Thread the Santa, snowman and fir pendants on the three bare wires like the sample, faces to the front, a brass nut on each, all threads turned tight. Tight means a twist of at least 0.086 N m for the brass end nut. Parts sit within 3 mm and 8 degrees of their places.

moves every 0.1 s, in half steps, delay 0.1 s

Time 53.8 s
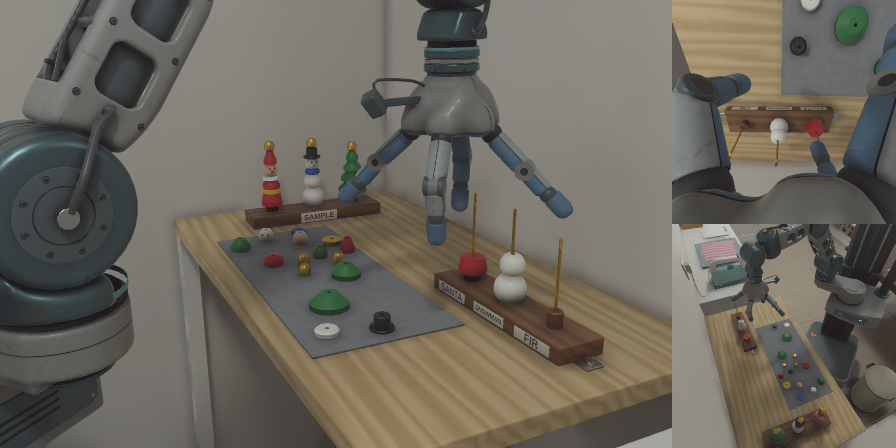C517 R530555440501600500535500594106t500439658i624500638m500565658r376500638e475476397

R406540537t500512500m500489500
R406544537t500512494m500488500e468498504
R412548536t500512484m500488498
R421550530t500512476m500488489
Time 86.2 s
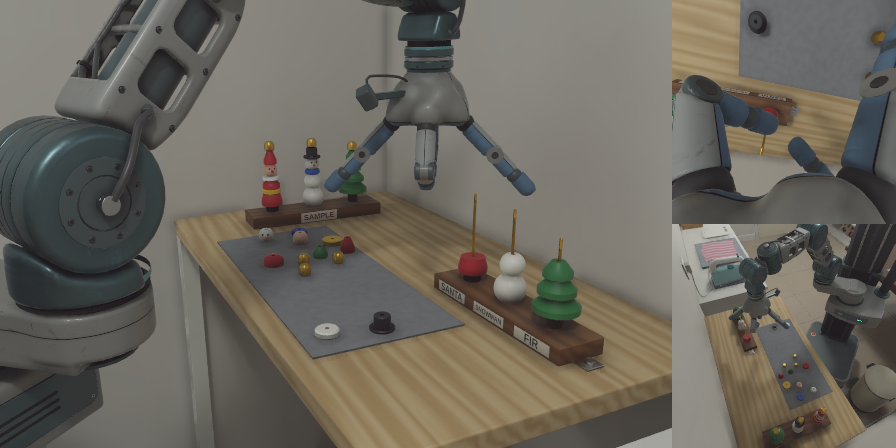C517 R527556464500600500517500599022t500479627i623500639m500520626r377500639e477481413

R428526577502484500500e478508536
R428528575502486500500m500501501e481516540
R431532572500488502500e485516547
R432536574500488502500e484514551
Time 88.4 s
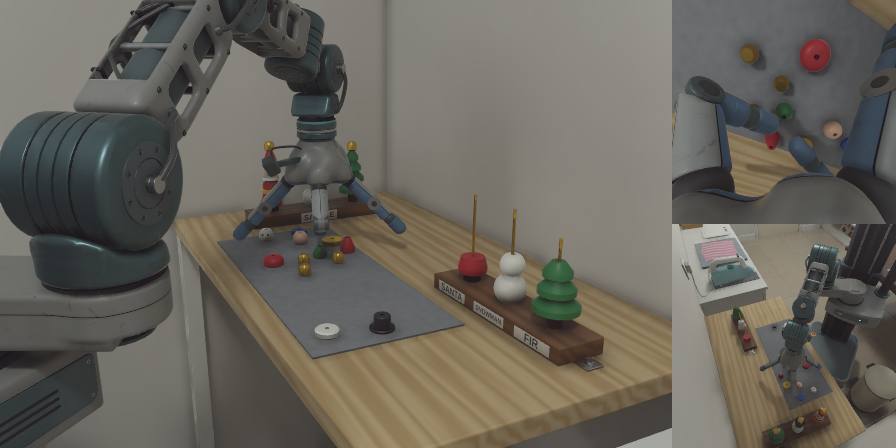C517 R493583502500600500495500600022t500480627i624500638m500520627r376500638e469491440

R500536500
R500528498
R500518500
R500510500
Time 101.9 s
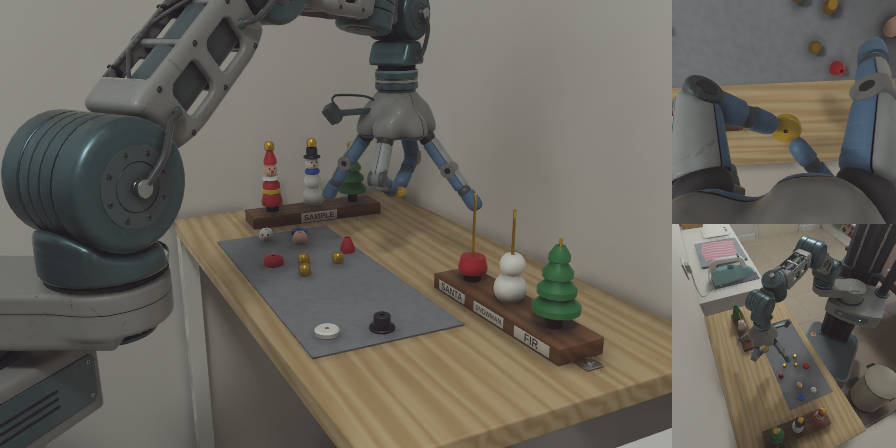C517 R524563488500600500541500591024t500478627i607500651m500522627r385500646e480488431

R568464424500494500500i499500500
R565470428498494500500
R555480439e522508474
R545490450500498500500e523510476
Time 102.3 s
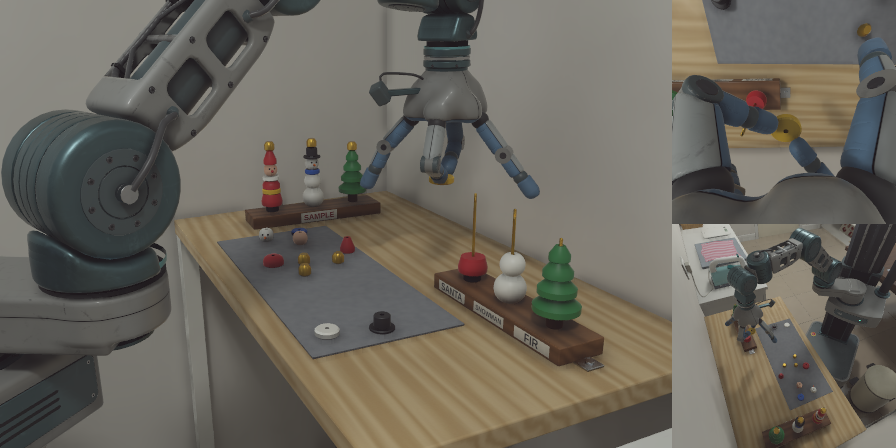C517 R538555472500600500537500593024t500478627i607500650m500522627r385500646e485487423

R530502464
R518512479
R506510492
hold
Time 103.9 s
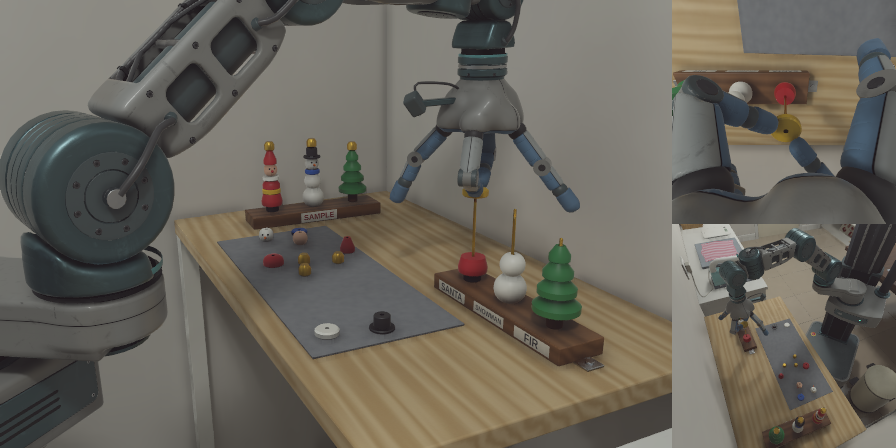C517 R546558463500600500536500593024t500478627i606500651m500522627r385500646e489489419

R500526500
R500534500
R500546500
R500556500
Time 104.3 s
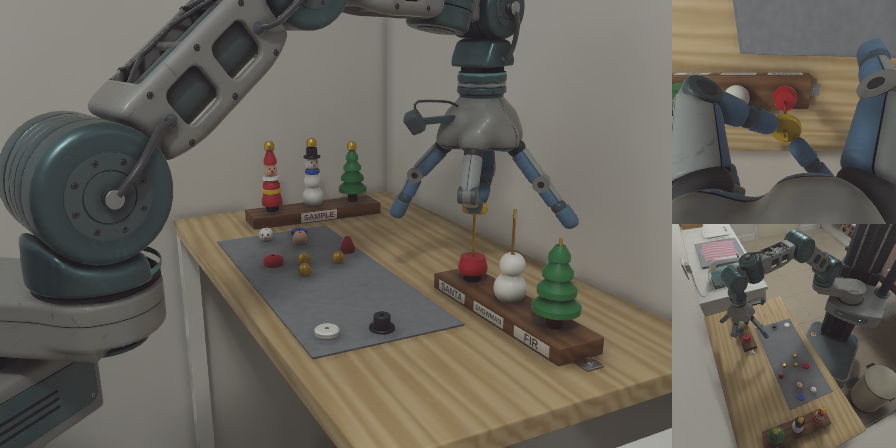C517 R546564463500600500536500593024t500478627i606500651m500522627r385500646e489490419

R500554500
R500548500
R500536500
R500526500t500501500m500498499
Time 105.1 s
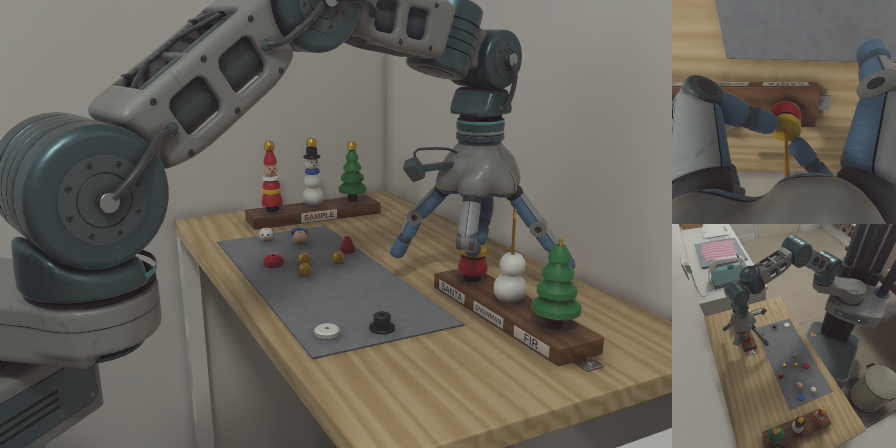C517 R546577463500600500536500593025t500478627i606500651m500522627r385500646e491495419

Rt500497500i508500495r496500497
Ri510500494r493500494
Ri510500493r494500495
Ri509500494r494500495
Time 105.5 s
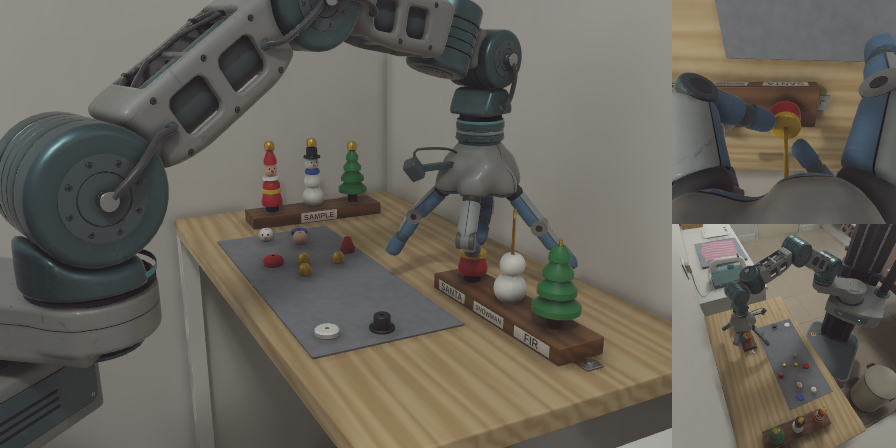C517 R546578463500600500536500593032t500475627i613500646m500525627r381500643e491495419

Ri508500494
Ri506500495r497500497
Ri504500496
R500490500
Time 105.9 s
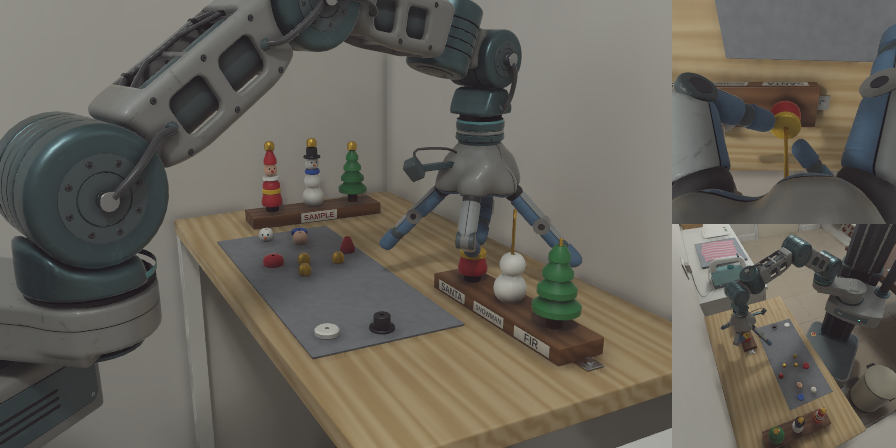C517 R546577463500600500536500593032t500475627i622500640m500526627r377500639e491495419

R500470500
R500446500
R500424500
R498408500
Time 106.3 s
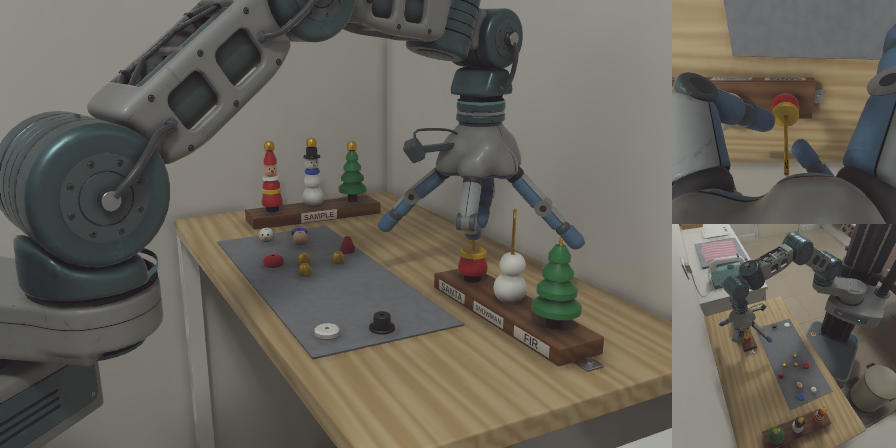C517 R546570463501600500536500593032t500475627i624500638m500526627r376500638e490492419

R495400503
R474414511t500501499i499500501m500498499
R438444525t500502499i497500503m500497498r503500503
R411476538t500501499i500500501m500499499r501500500e452474499
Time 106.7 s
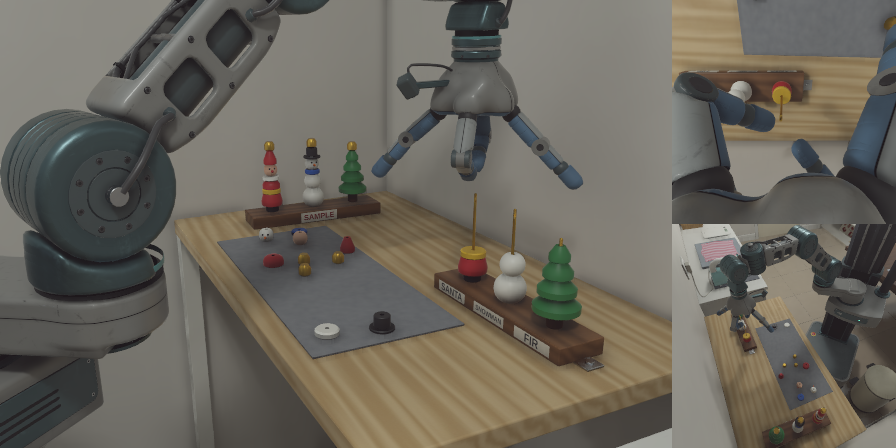C517 R542551465501600500536499593031t500475627i624500638m500525627r376500638e487486419

R403498542t500500501i501500499m500500501r499500499
R403512542
R403518542
R403524542
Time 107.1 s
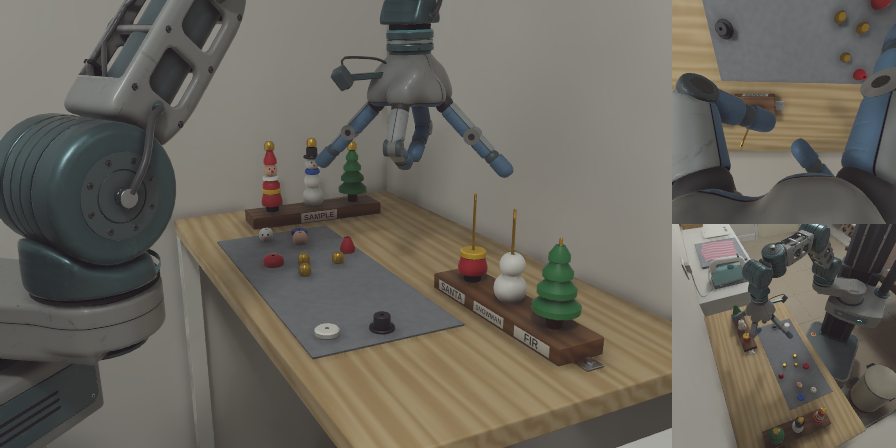C517 R522551474501600500536500593030t500475627i624500638m500524627r376500638e477481419

R405528540
R405532540
R407536539
R409540539e471504517
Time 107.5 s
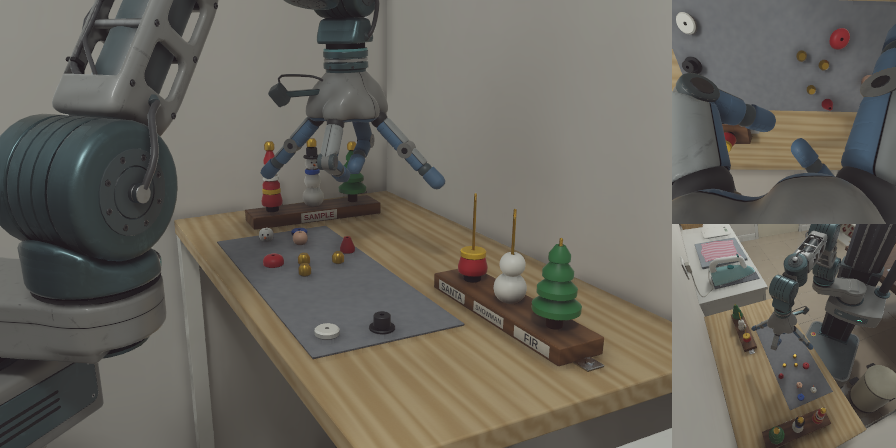C517 R502557483501600500536500593030t500475628i624500638m500524628r376500638e468478421

R413544538e474510521
R418548535e478514526
R426552533
R438552525
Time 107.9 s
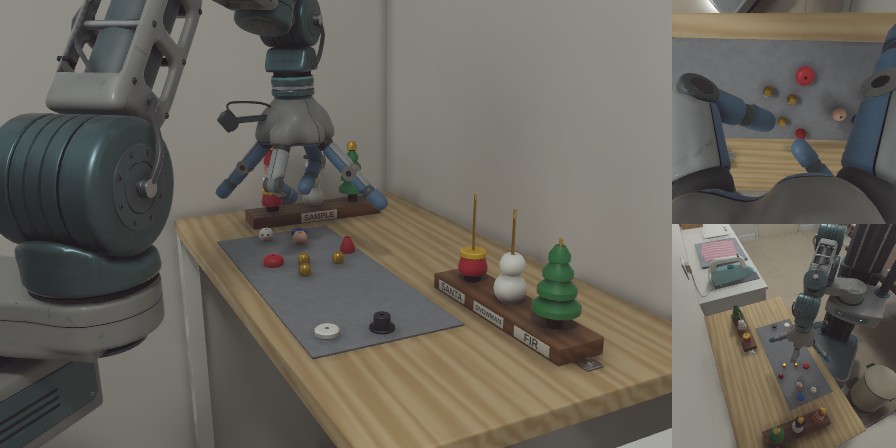C517 R484567491501600500536500593030t500475628i624500638m500524628r376500638e462479425

R455548519
R472540513
R485532506
R494520501
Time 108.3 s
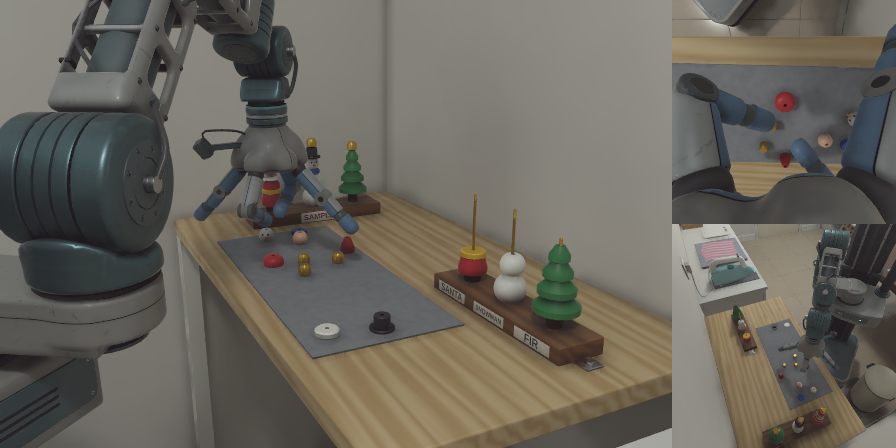C517 R476577495501600500536500593030t500475628i624500638m500524628r376500638e459482431

hold
hold
hold
R502514500
R504530499
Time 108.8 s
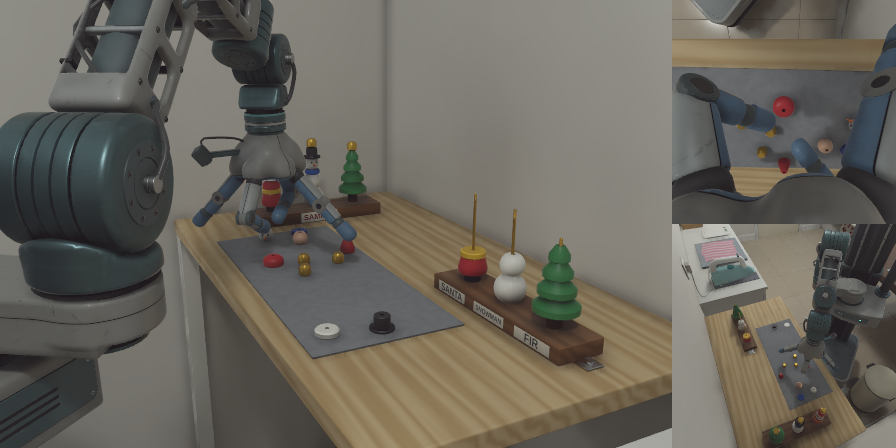C517 R475578495500600500536500593030t500475628i624500638m500524628r376500638e459482431

R504542499
R502542500
R500542500
R500536500
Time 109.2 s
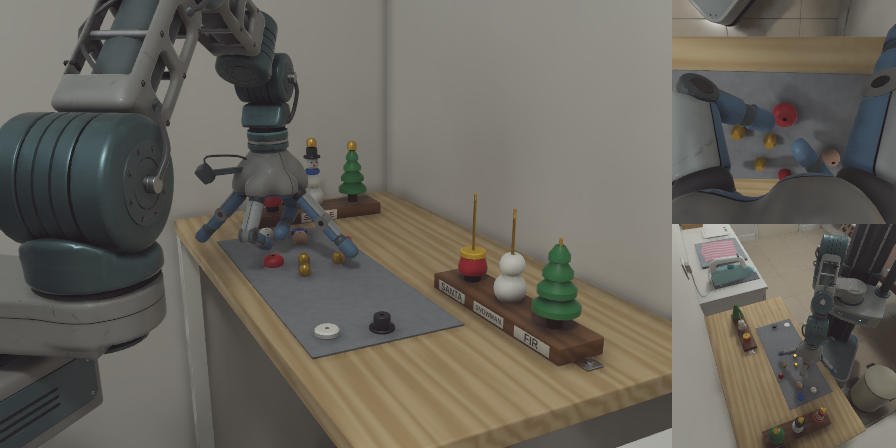C517 R476586495500600500536500593030t500475628i624500638m500524628r376500638e460485434

R500528500
R500518500
R500510500r499500499
Ri501500499
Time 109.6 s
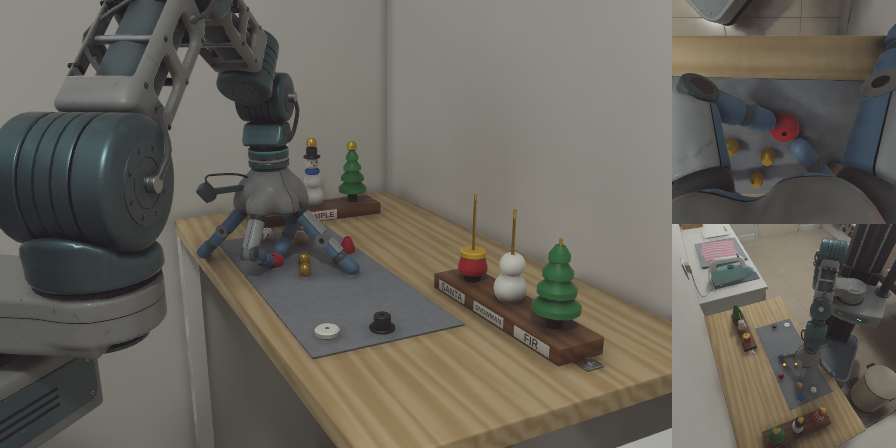C517 R476592495501600500536500593030t500475628i625500637m500524628r375500637e461487436

Rt500505500i499500501m500495500r502500502
Rr502500502
Rt500505500m500495500
Rt500501499m500498498
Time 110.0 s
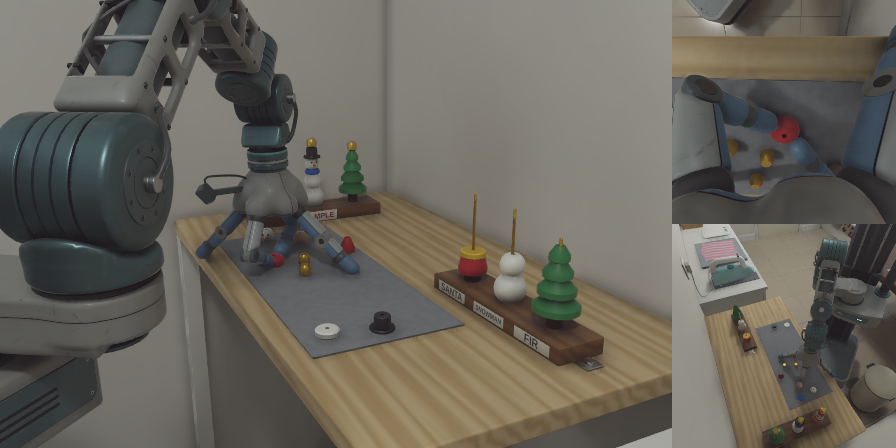C517 R476592495501600500536500593024t500479628i626500636m500522628r374500636e461487436

Rt500501498i496500504m500497497r504500504
R502502500t500503497i495500505m500495496r505500505
R502496500t500503498i494500505r506500505
R502492500i494500505m500496498r506500505
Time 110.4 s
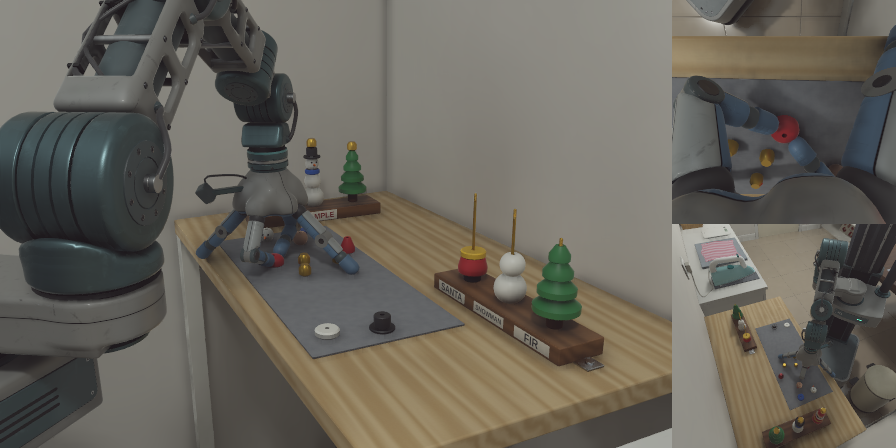C517 R476592495501600500536500593022t500479627i625500637m500520627r375500637e460487436

R500484500i495500505r506500505
R498468500t500503498i493500505m500495497r507500506
R502450500t500504498i493500505m500494496r507500505
R520432491i494500505m500494495r507500505
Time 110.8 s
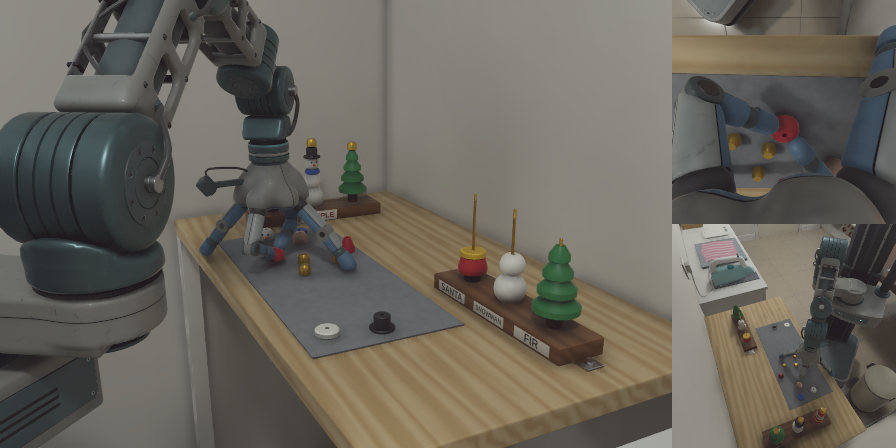C517 R476588495501600500536500593022t500480627i619500643m500521628r381500643e460486435

R543422481t500504497i494500504m500493495r507500505e511480462
R565420472t500505496i493500504m500493494r505500504
R578426464i496500502m500492494r505500504
R586434464i495500503m500491493r505500503
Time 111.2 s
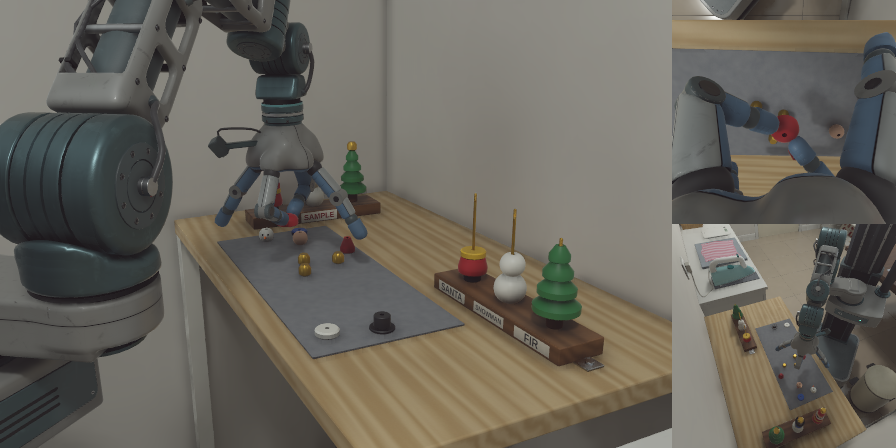C517 R484572491501600500536499593022t500480628i610500649m500521628r389500648e462481427

R589438462
R593442461t500506495i495500503m500491492
R595448460i495500503m500490492r504500502
R595454460i495500503r505500503
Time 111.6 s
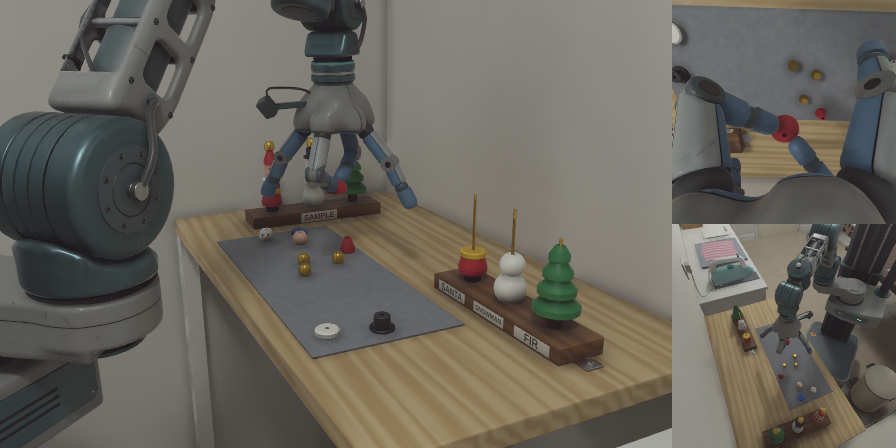C517 R503559483500600501535499593022t500480628i606500651m500520628r394500651e468478421

R597458458t500507494i495500503m500489491r506500503e537514491
R599462457e542520496
R601470457i497500501r504500502e546522501
R599484459e548524505
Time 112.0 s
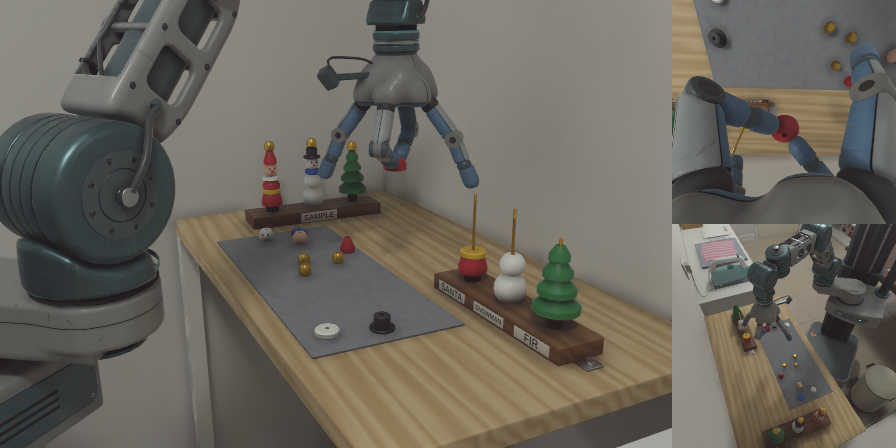C517 R523550474500600500535500594022t500480627i600500655m500520628r400500654e476480418

R591500461
R573520470
R551534479i499500501r501500500
R526536489
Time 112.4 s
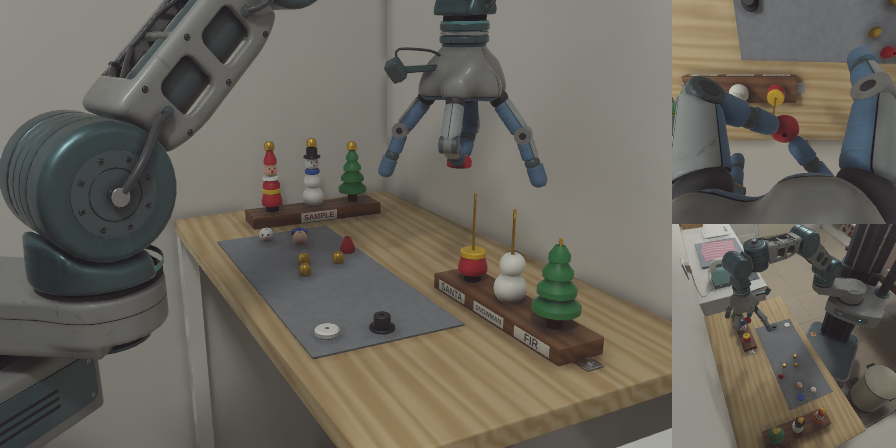C517 R542549465500600500536500593022t500480627i598500655m500520628r402500656e486486419

R511528495
R501516498500500500500
hold
hold
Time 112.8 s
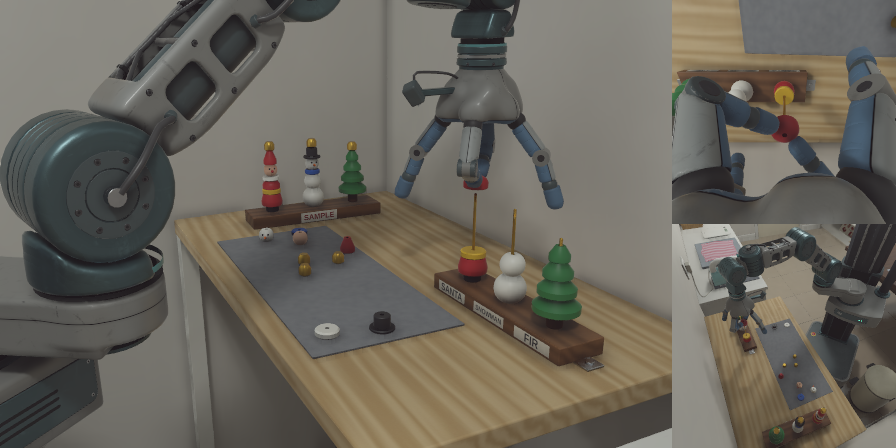C517 R545555463500600500535500594022t500480627i597500656m500521628r403500656e489488419

hold
R500504502
R500508502
R500512500
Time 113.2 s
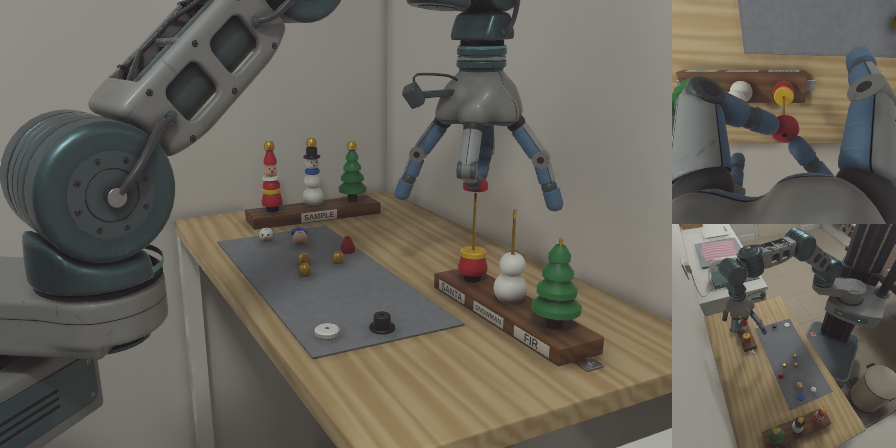C517 R545556464500600500535500594022t500480627i597500656m500521628r403500656e489488419

R500512498
R500514500
R500520502
R500532500
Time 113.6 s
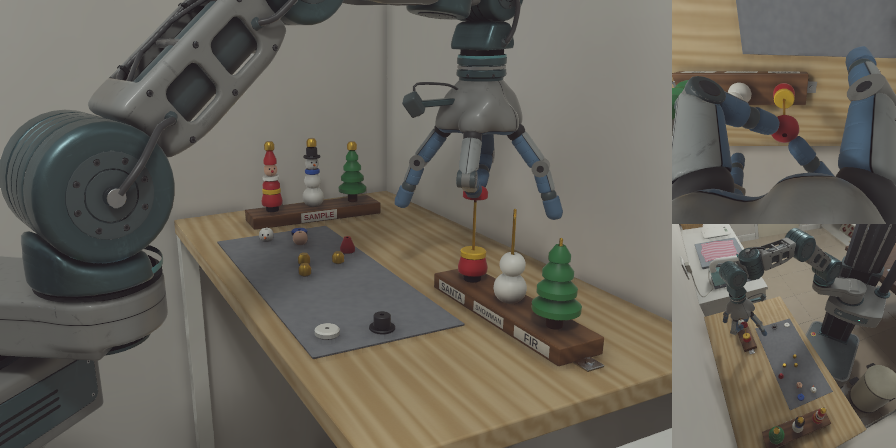C517 R545559463500600500535500594022t500480627i597500656m500520628r403500656e489489419

R500544500
R500556500
R500560500
R500550500
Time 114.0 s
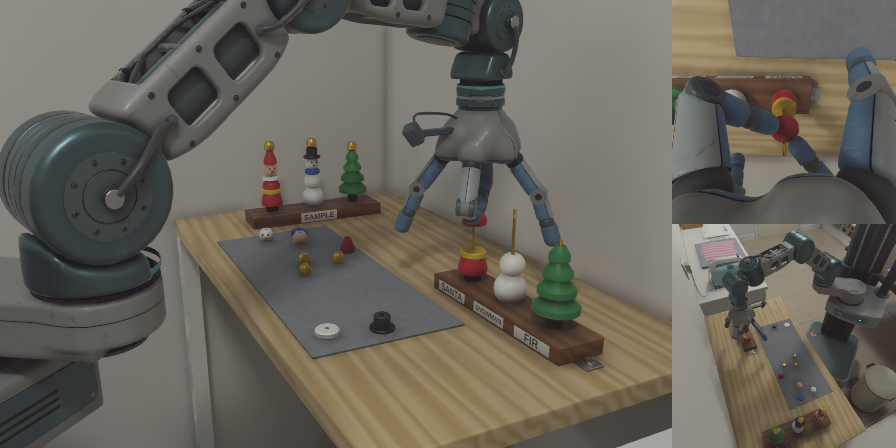C517 R545569463500600500535500593022t500480627i597500656m500520628r403500656e490491419

R500536500t500505496m500491493e504516499
R500518500t500502499m500497498
Rt500499500m500501500
Rt500496500m500504500
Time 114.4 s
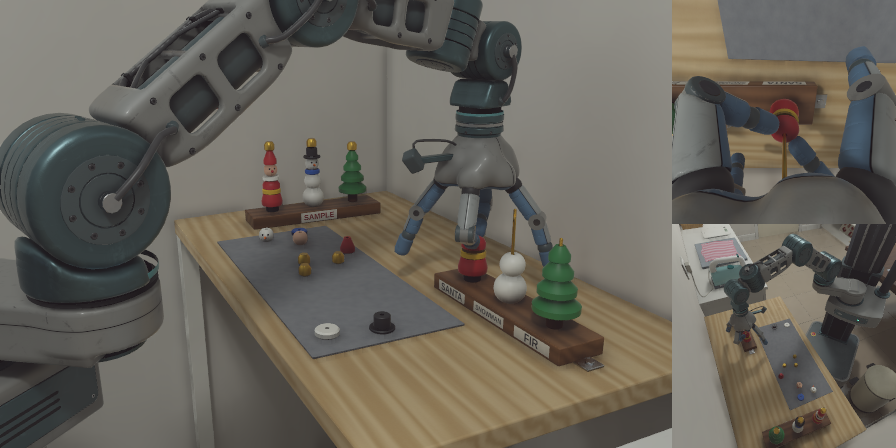C517 R545575463500600500535500593022t500480628i597500656m500521628r403500656e491494419

hold
Ri512500493r488500494
Ri515500491r485500492
Ri515500491r482500489
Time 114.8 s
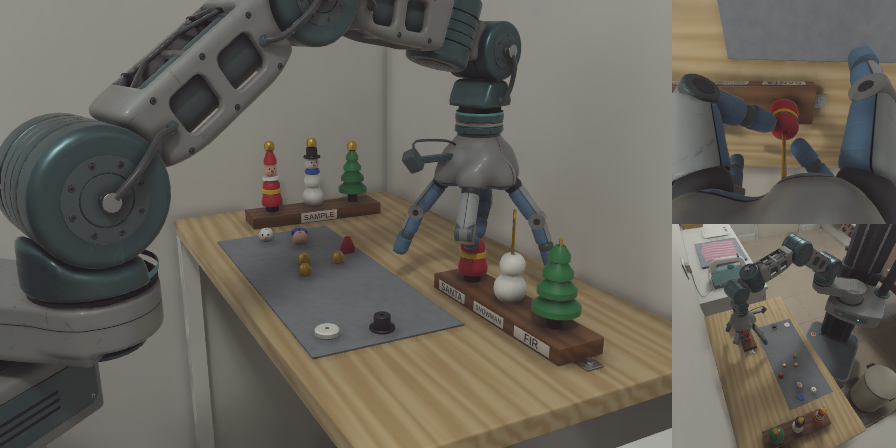C517 R545575463500600500535500594029t500476628i602500653m500524628r397500653e491493419

Ri514500490r484500489
Ri511500492r488500491
Ri509500493r492500493
Ri507500495
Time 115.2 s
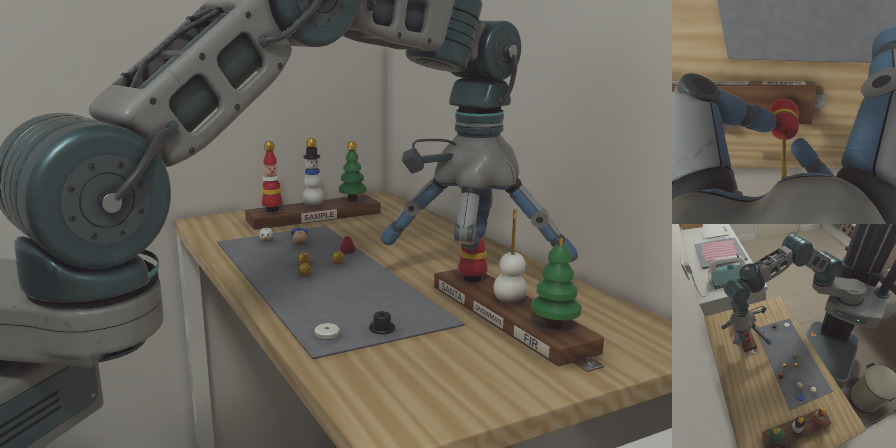C517 R545575463500600500535500594030t500476628i619500643m500524628r379500641e491493419

hold
hold
R500480500r499500499
R500458500
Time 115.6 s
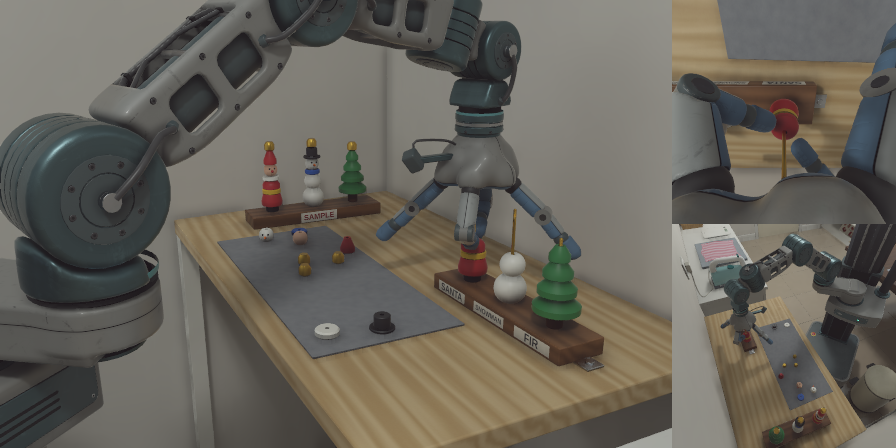C517 R545575463500600500535500594030t500476628i624500638m500524628r377500638e491493419

R500432500
R498418499m500499499
R488412493t500501500
R471420482m500499500
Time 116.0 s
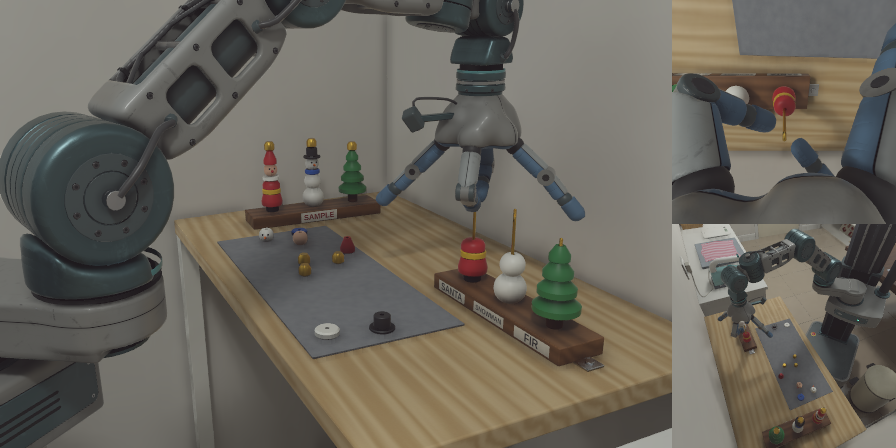C517 R545560463500600500535500594029t500476628i624500638m500524628r376500638e489489419

R444452464
R422488451e443456434
R412514445
R412524443
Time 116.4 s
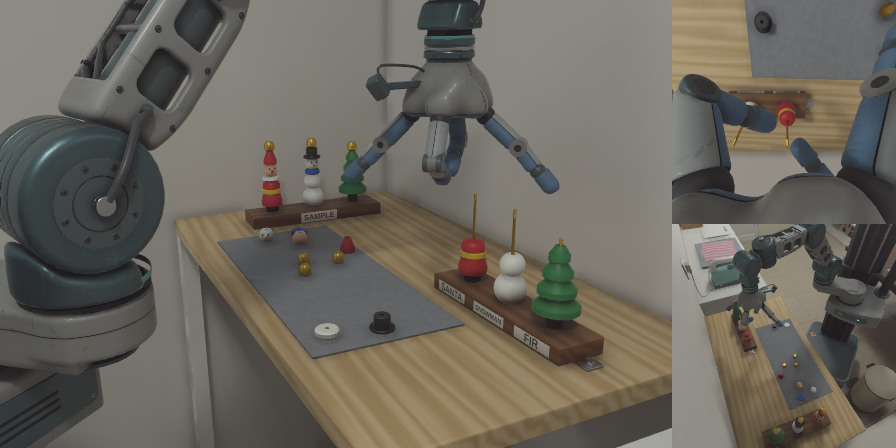C517 R532552456501600500536500593028t500477627i624500638m500523628r376500638e480480410

R413532447
R413538447
R417544448
R422548449
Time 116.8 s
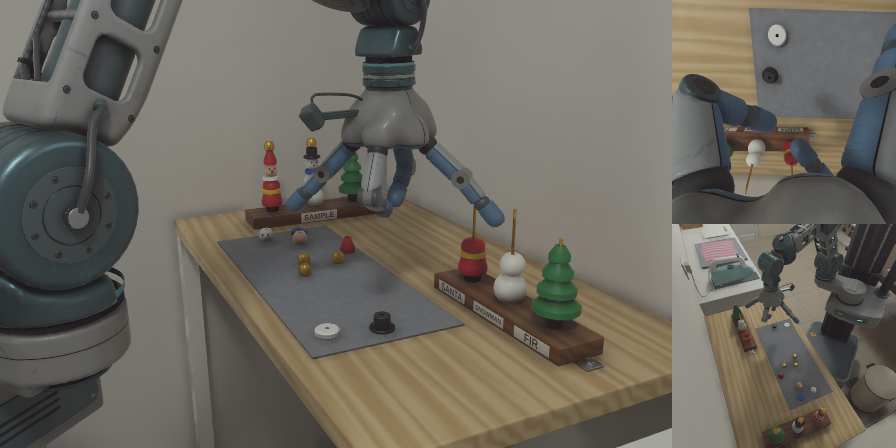C517 R514560445501600500535500594028t500477627i624500638m500523628r376500638e467473397

R429552456
R440554463
R454552472
R470548480
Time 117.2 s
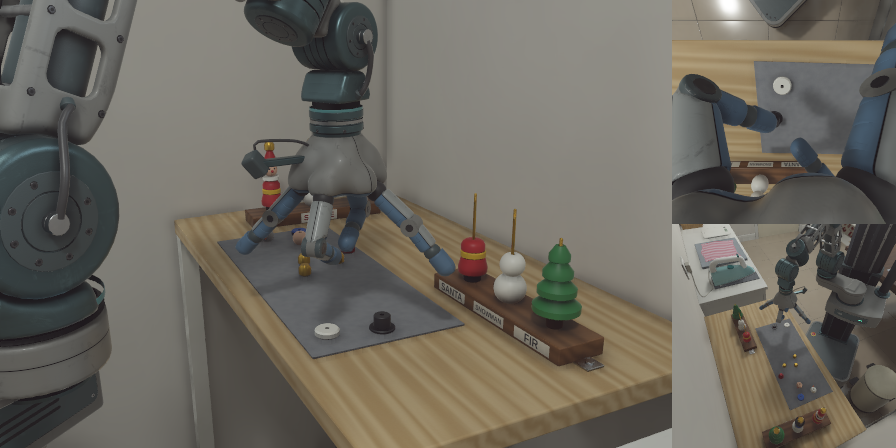C517 R500571436500600500535500594028t500477627i624500638m500523628r376500638e459470389

R483540490
R493528496
R498514499
hold
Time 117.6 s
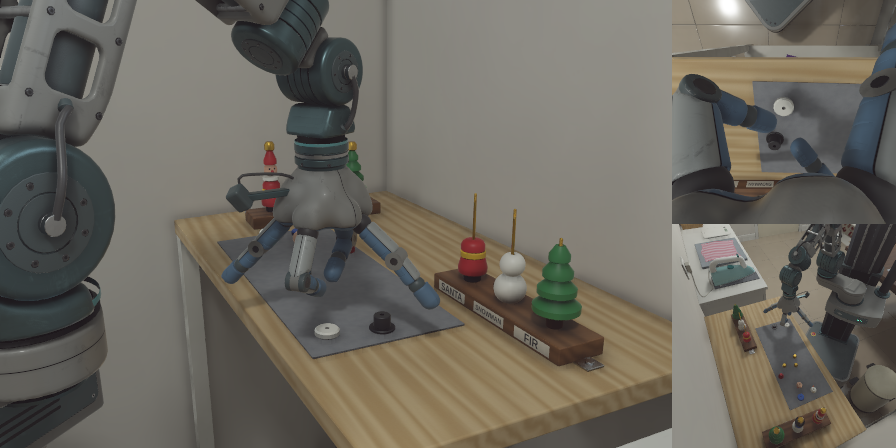C517 R496578434500600500535500593028t500477627i624500638m500523628r376500638e458470389

hold
hold
R502514500e505510503
R502530501e508512508
R502540501e514516515
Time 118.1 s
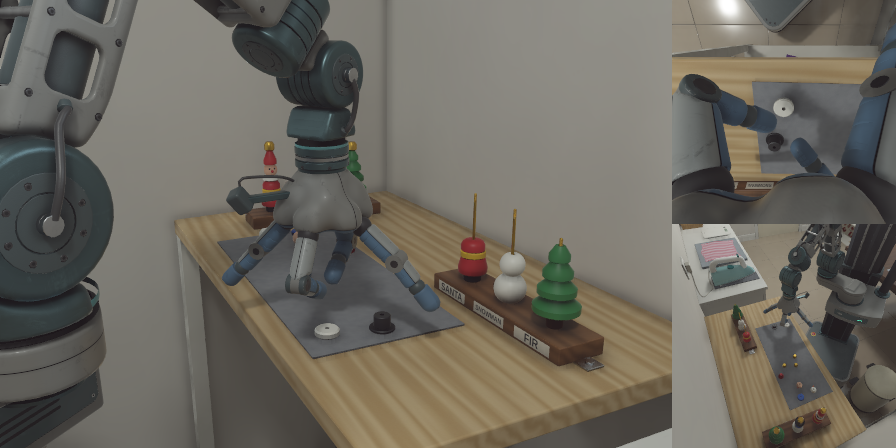C517 R496579434500600500535500594028t500477627i624500638m500523628r376500638e459471390

R500542502
R500540500
R500536500
R500528500
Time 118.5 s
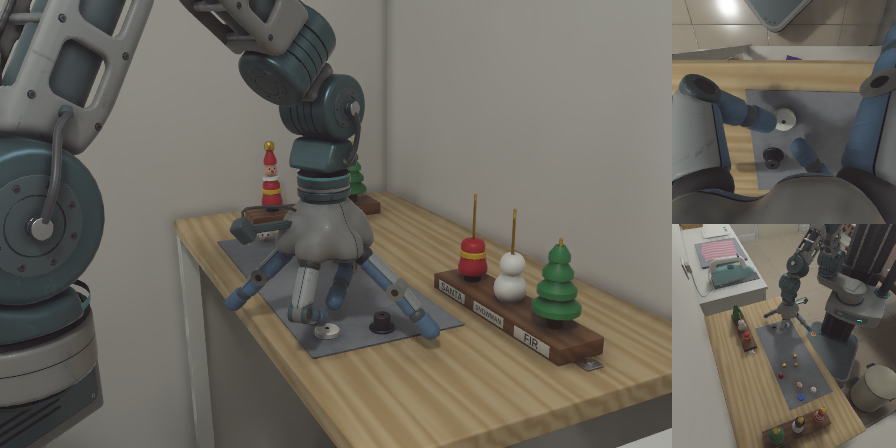C517 R497588434500600500535500594028t500477627i624500638m500523628r376500638e462474394

R500518500
R500508498
R500504500r501500502
hold
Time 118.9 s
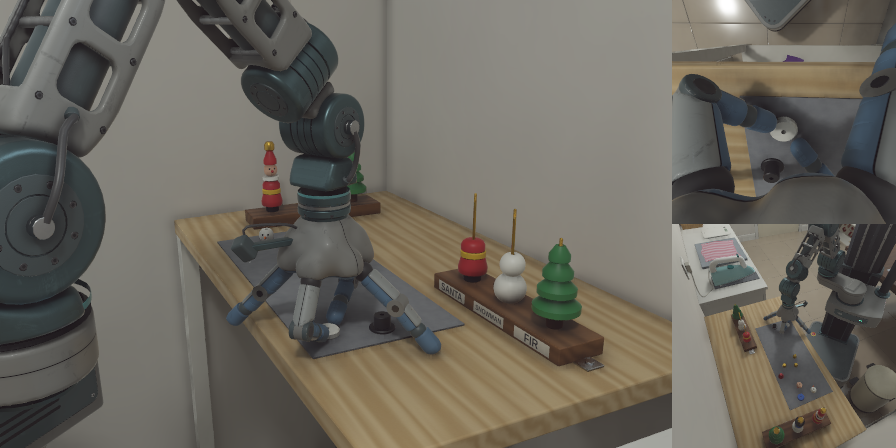C517 R497592434500600500535500594028t500477627i624500638m500523628r375500637e464476395

Rt500505500m500495500r501500501
hold
Rt500505500m500495500
Rt500500499m500499499
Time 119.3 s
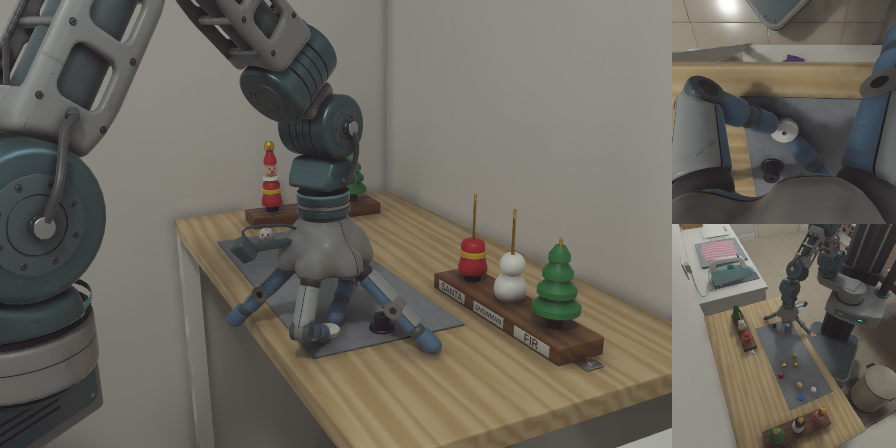C517 R497592434501600500535500593022t500480628i624500638m500521628r375500637e464476396

Rt500500499i497500502m500498498r504500504
Ri495500505r507500506
Rt500502499i493500506m500497498r507500507
R498498499i493500505
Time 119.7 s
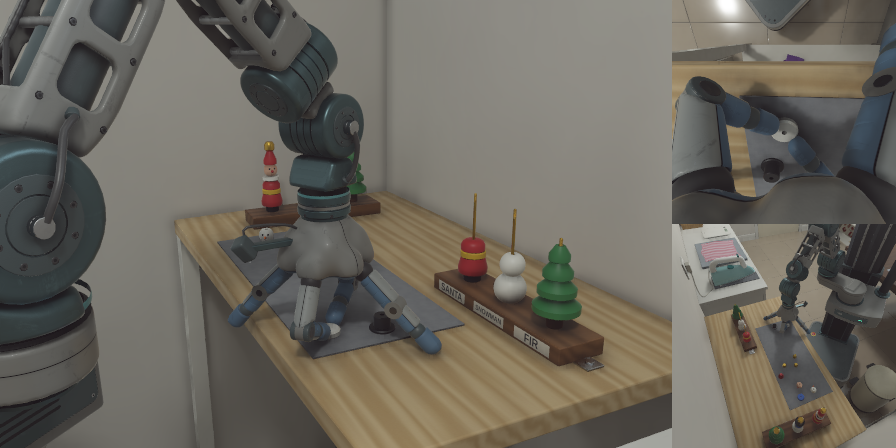C517 R497592434501600500536500593020t500480627i622500640m500520627r375500638e464476396

R498494500i494500505
R498488500i494500504r508500506
R500482500i493500505r507500506
R500468500i497500502
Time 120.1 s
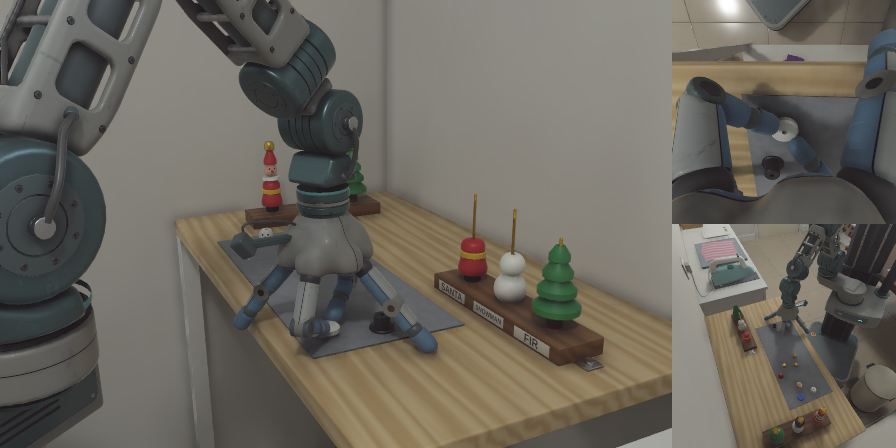C517 R497591434501600500535500594020t500481627i614500646m500520627r380500642e463475395

R502452501i496500502r507500505
R512432507r503500502
R524416515i497500502r501500501
R542410527r502500501
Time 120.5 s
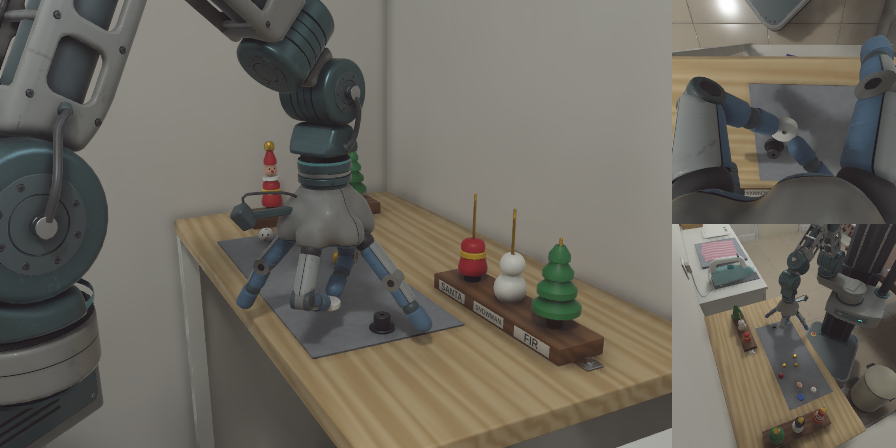C517 R498581435500600500535500594020t500481627i609500650m500520627r388500648e460472391

R556414536
R568420543r501500500
R573426546r502500501
R578434551r503500502
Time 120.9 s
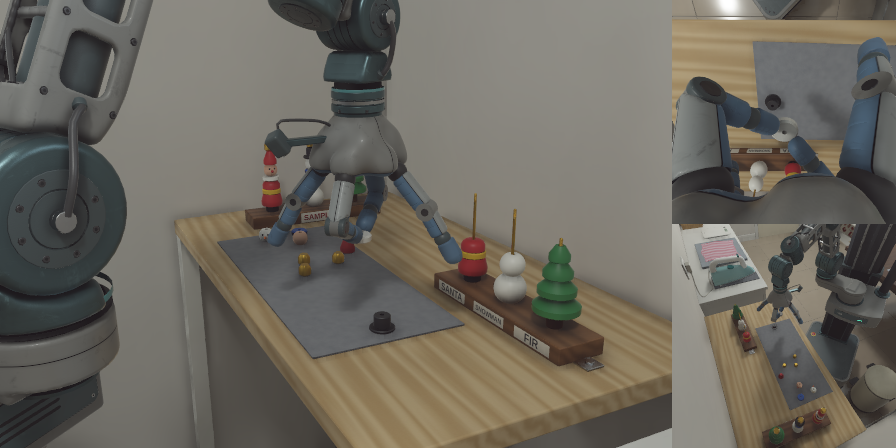C517 R509562441500600500535500594020t500481627i607500651m500520627r390500649e462471392

R583442554e552528553
R588452557e560536561
R590462556e564540569
R588482557e563542573
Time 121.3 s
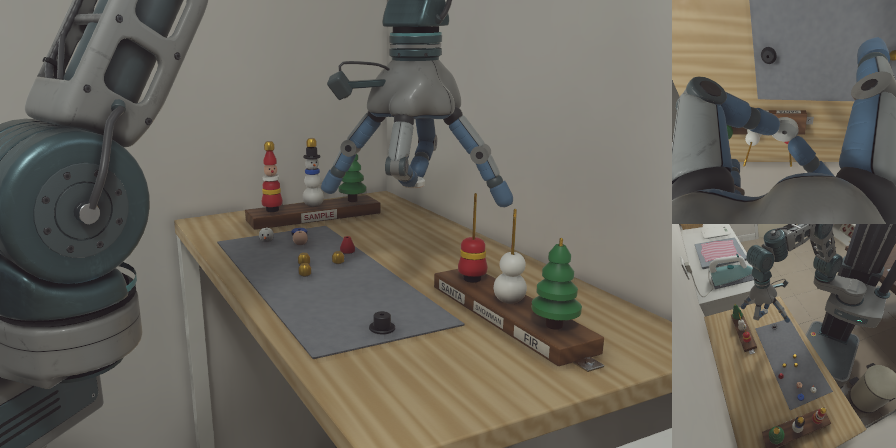C517 R523551450499600500535500594020t500481627i607500651m500520627r392500650e473476403

R581500554e561550572
R564524542
R544540528
R522540515
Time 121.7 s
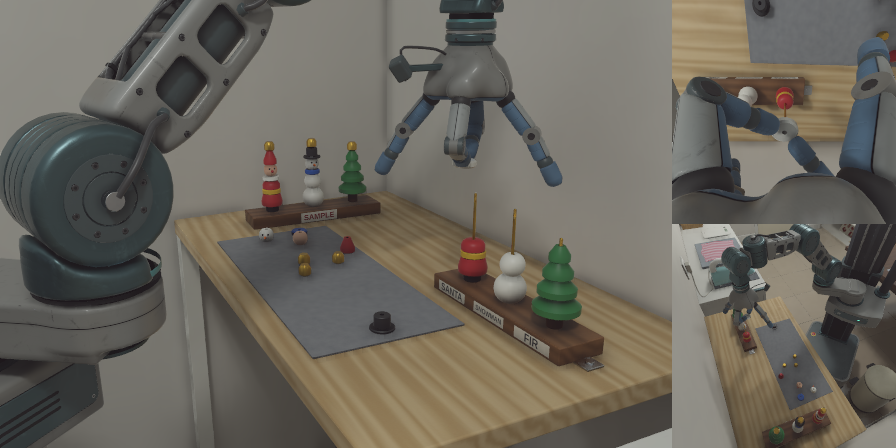C517 R542549462499600500535501594020t500481627i607500651m500520627r393500651e486485417

R508532506
R502518501
hold
hold
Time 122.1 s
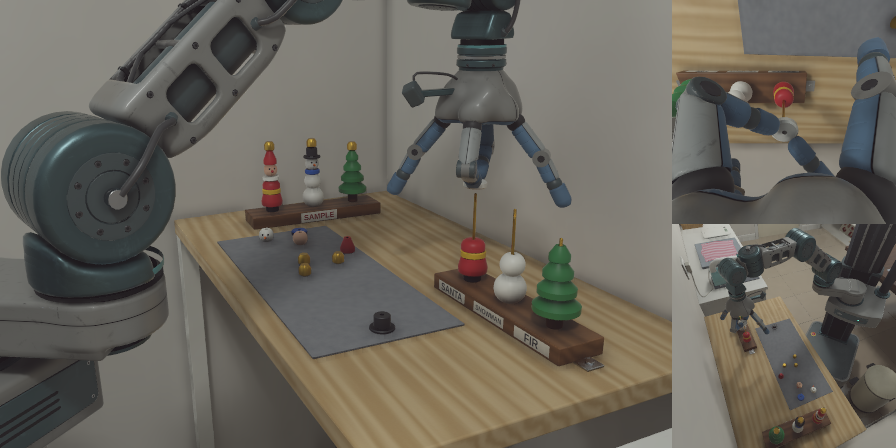C517 R545555463500600500535500593020t500481627i607500651m500520627r393500651e489489419

hold
R498504499
R498510499
R500512498
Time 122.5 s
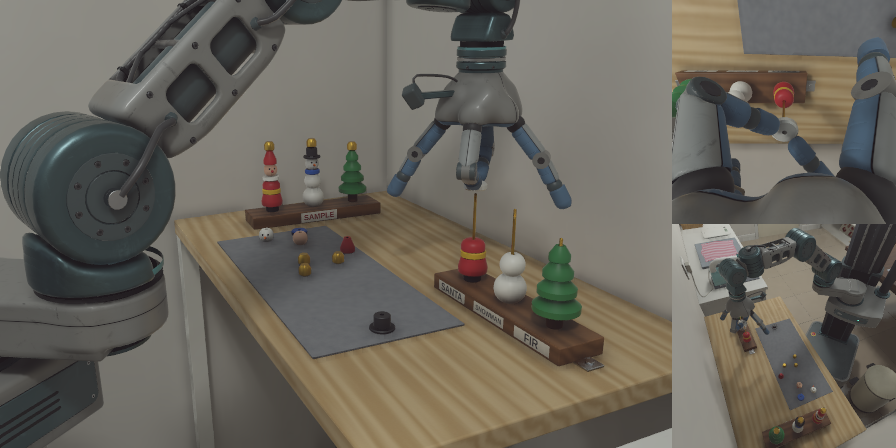C517 R545556463500600500535500594020t500481627i607500651m500520627r393500651e489488419

R500514500
R500516500
R500518500
R500526498
